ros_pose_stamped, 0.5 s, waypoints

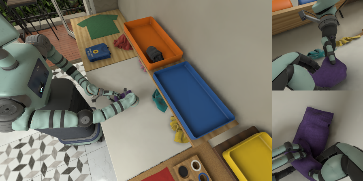R 507 -52 818, -84 18 -51, 53 18 -83, 4, tips 14 32 104, 18 49 105, 3 48 104. L 485 -13 805, 53 -35 -77, -85 -17 -50, 38, tips 13 -15 105, 18 -66 105, 3 -66 105. Base. Camera 586 -464 1696, 6 50 -86, 100 -10 1
right_pose: {position: {x: 0.5068, y: -0.0522, z: 0.8176}, orientation: {x: -0.587, y: -0.639, z: 0.252, w: 0.429}}
right_gripper: {position: 0.0035}
right_thumb: {thumb_x: 0.0137, thumb_y: 0.0324, thumb_z: 0.1039}
right_index: {index_x: 0.0178, index_y: 0.0493, index_z: 0.1053}
right_middle: {middle_x: 0.0033, middle_y: 0.0478, middle_z: 0.1037}
left_pose: {position: {x: 0.4847, y: -0.0133, z: 0.8048}, orientation: {x: -0.689, y: 0.642, z: -0.333, w: 0.054}}
left_gripper: {position: 0.0378}
left_thumb: {thumb_x: 0.0128, thumb_y: -0.0155, thumb_z: 0.1046}
left_index: {index_x: 0.0180, index_y: -0.0658, index_z: 0.1053}
left_middle: {middle_x: 0.0033, middle_y: -0.0659, middle_z: 0.1053}
base: {forward: 0.0000, left: 0.0000, turn_left: 0.000}

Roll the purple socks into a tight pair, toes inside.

right_pose: {position: {x: 0.5070, y: -0.0518, z: 0.8178}, orientation: {x: -0.584, y: -0.638, z: 0.252, w: 0.433}}
right_gripper: {position: 0.0000}
right_thumb: {thumb_x: 0.0147, thumb_y: 0.0459, thumb_z: 0.0987}
right_index: {index_x: 0.0169, index_y: 0.0384, index_z: 0.1014}
right_middle: {middle_x: 0.0035, middle_y: 0.0452, middle_z: 0.1028}
left_pose: {position: {x: 0.4904, y: -0.0128, z: 0.8015}, orientation: {x: -0.691, y: 0.641, z: -0.331, w: 0.049}}
left_gripper: {position: 0.0253}
left_thumb: {thumb_x: 0.0130, thumb_y: -0.0214, thumb_z: 0.1041}
left_index: {index_x: 0.0180, index_y: -0.0582, index_z: 0.1054}
left_middle: {middle_x: 0.0034, middle_y: -0.0590, middle_z: 0.1053}
base: {forward: 0.0000, left: -0.0001, turn_left: 0.000}
